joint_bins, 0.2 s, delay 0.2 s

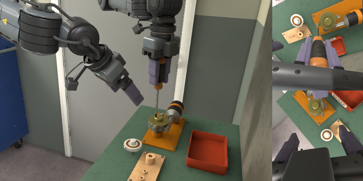R joints -31 4 -1 110 -48 -42 -10, 277 -88 199, 32 53 -79, 86 -52 0, 94. L joints 2 0 -44 94 11 -96 1, 346 -14 225, 1 0 -100, 52 85 1, 28. Torso joints 774. Base. Camera 505 -635 461, -32 86 -40, 93 36 5

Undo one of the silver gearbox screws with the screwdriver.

127 128 126 130 131 122 127 255 128 127 128 125 128 131 128 0 128 128 128 128
